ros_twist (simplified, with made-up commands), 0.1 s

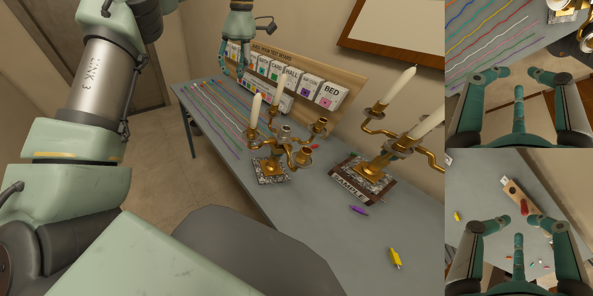R 463 -592 171, 0 1 -100, -32 -95 -1, 34, tips 0 -25 147, 22 12 146, -22 12 147. L 585 221 311, -2 3 -100, -56 -83 -1, 36, tips 0 26 147, 22 -13 146, -22 -13 147. Base. Camera 98 32 498, 61 30 -73, 44 -90 0

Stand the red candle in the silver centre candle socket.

right_twist: {linear: {x: 0.007, y: -0.016, z: -0.016}, angular: {x: 0.00, y: 0.00, z: 0.00}}
right_gripper: {position: 0.033}
right_thumb: {thumb_x: 0.000, thumb_y: 0.000, thumb_z: 0.000}
right_index: {index_x: 0.000, index_y: 0.000, index_z: 0.000}
right_middle: {middle_x: 0.000, middle_y: 0.000, middle_z: 0.000}
left_twist: {linear: {x: 0.000, y: 0.000, z: 0.000}, angular: {x: 0.00, y: 0.00, z: 0.00}}
left_gripper: {position: 0.036}
left_thumb: {thumb_x: 0.000, thumb_y: 0.000, thumb_z: 0.000}
left_index: {index_x: 0.000, index_y: 0.000, index_z: 0.000}
left_middle: {middle_x: 0.000, middle_y: 0.000, middle_z: 0.000}
cmd_vel: {linear: {x: 0.000, y: 0.000}, angular: {z: 0.00}}
